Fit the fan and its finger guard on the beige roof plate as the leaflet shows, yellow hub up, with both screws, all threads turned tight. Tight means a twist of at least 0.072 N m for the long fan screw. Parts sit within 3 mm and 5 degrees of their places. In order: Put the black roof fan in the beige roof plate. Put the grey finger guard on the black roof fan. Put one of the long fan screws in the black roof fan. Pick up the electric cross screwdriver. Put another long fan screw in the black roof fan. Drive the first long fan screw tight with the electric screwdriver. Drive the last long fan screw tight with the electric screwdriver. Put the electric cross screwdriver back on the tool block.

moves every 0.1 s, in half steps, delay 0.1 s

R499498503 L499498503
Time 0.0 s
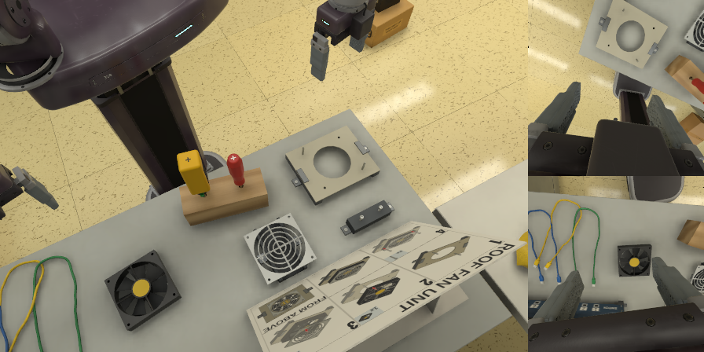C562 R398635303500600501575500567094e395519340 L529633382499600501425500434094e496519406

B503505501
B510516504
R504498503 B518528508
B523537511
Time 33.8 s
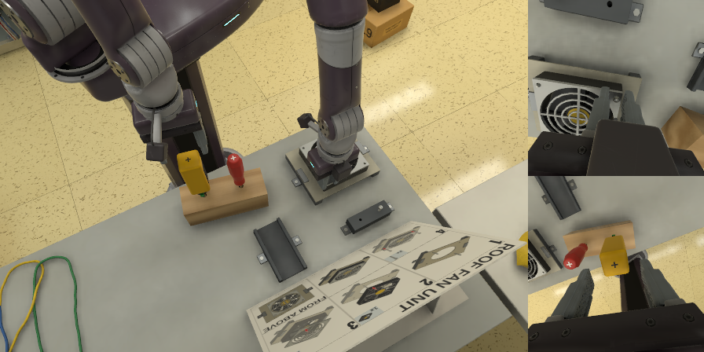C562 R457642339500600500403500475064e437520354 L529688346500600499411500455020e517566372

L587492455501500502504
L596504450
L594506451
L573510462
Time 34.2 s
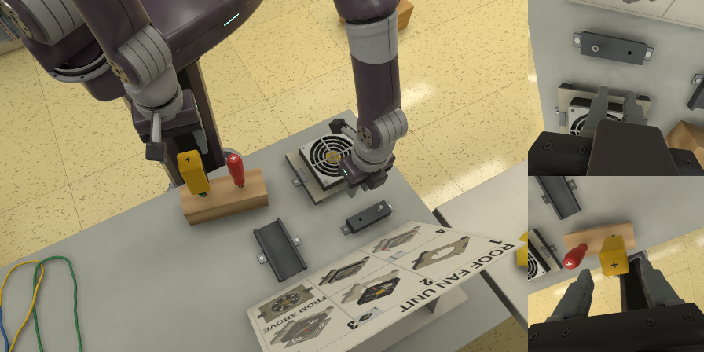C562 R457642339500600500403500475064e437520354 L545686338499600500411499455024e524572372

L548512476
L525508487
hold
L499500498
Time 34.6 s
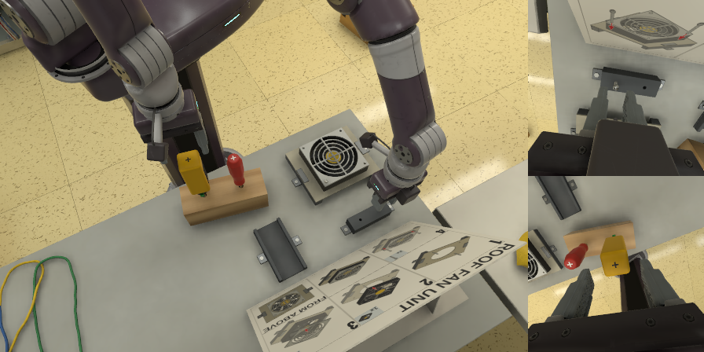C562 R457642339500600500403500475064e437520354 L556689333499600500411499455024e529582372

hold
R497502499 L499502498
R499516498 L497510499
R501532497 L497518499
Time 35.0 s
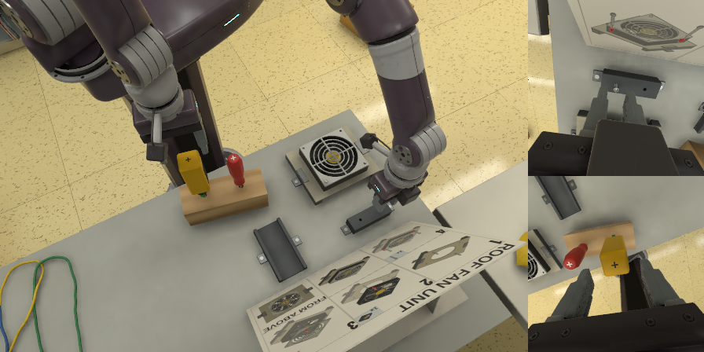C562 R457643339500600500403500475064e438521353 L556689332499600500411500455024e529583372

R502546499 L498524496
R500554500 L499526498
R497560499 L499520498
R497560499 L499514498
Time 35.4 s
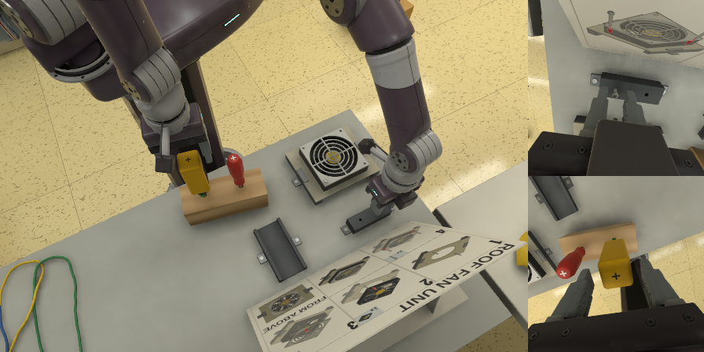C562 R457651338499600500403499475064e444526349 L556694332499600500411500455024e529587372

R497552499
R497546499
R497536499
R498524501
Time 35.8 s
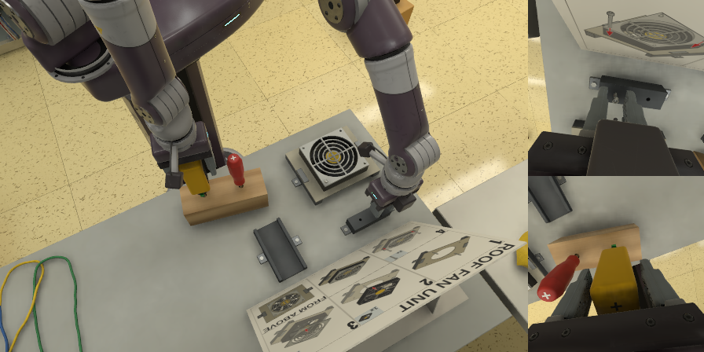C562 R457665338499600500403500475064e451539343 L556696332499600500411500455024e529589372

R498512501
Re487504509
Re486500508
Re488500507
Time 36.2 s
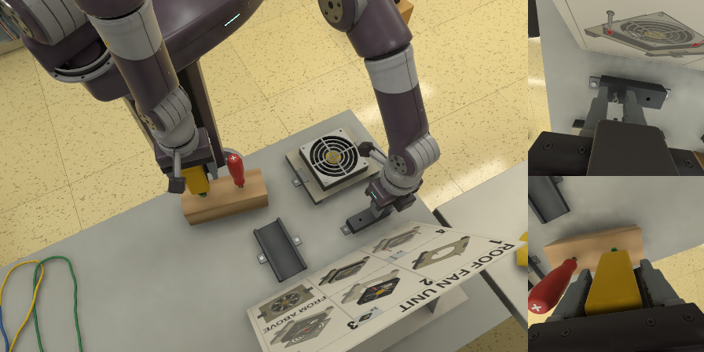C562 R457667338500600500403500475064e451540343 L556696332499600500411500455024e529589372

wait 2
R497500499500500500460 L498500501500500500476
R497500499500500500460
R497500499500500500460e504498495
R497500499500500500490e503500496 L497498499
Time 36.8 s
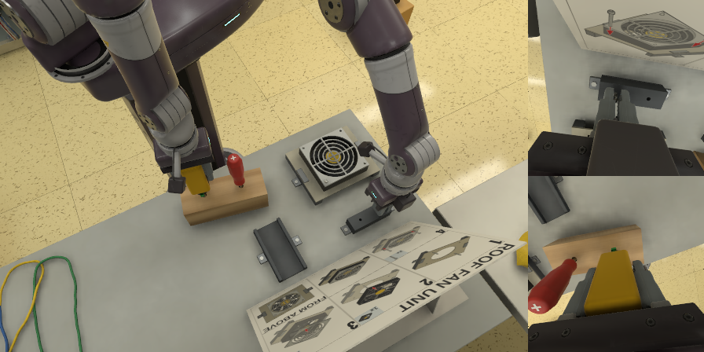C562 R457667338500600500403500475046e451540343 L556696332499600500411499455008e529589372

R497500499500500500490e502500499 L497496499
R497500499500500500490 L497482499
L497460499
L497442499
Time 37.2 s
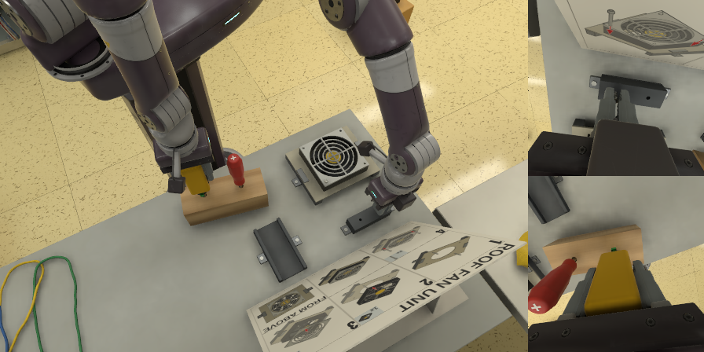C562 R457667338500600500403500475046e451540343 L557693332500600500411499455008e529585372

L496434505
L486444533
L475462564502500499500
L467480586
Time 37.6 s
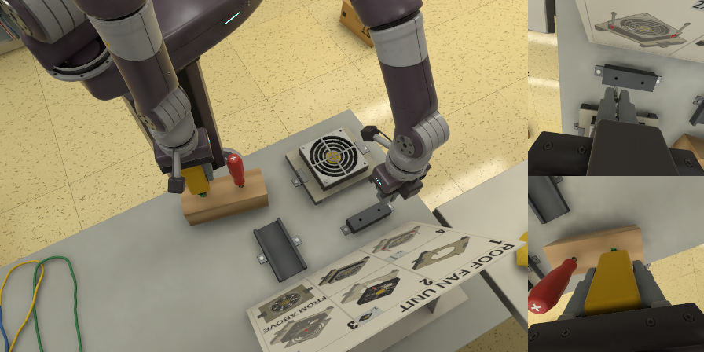C562 R457667338500600500403500475046e451540343 L555681337500600499411500455008e528569375

L463492595
L462498601503500501500
R498500501 L462500601
L462502601
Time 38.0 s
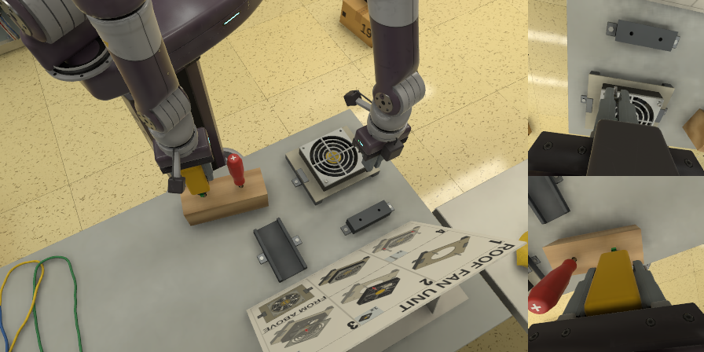C562 R457667338500600500403500475046e451540343 L548680357500600499410500455008e528559382

L463502595
L468500584502500499500
L472500570
L480508552
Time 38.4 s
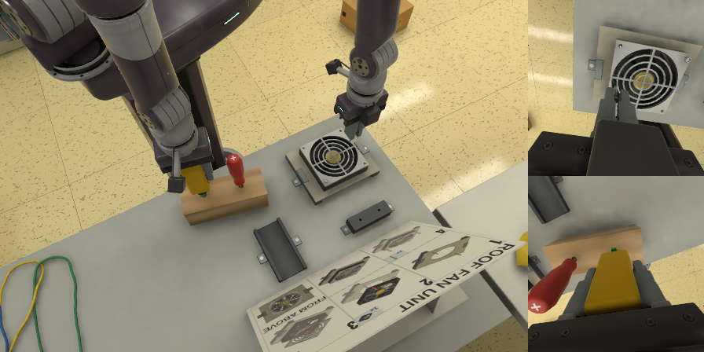C562 R457667338500600500403500475046e451540343 L541680376501600499410500456008e529554389

L487514534
L492510518
hold
hold
